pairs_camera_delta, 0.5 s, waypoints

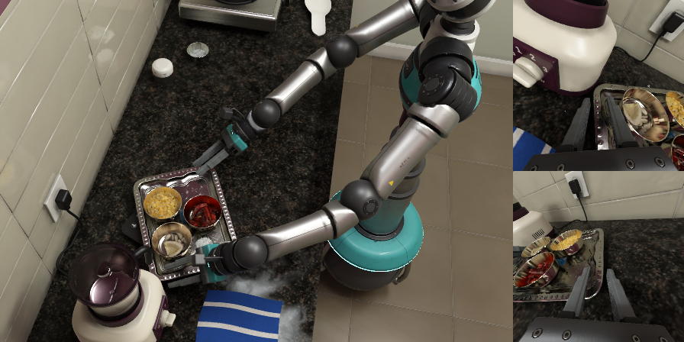R -151 -10 1446, -78 61 14, -29 -54 79, 31. L -195 242 1269, -80 31 51, -24 -95 21, 31. Camera 2081, 4 -57 -82

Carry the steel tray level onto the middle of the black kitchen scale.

R: position x=+20 y=-60 z=-30 | L: position x=+33 y=-23 z=-54
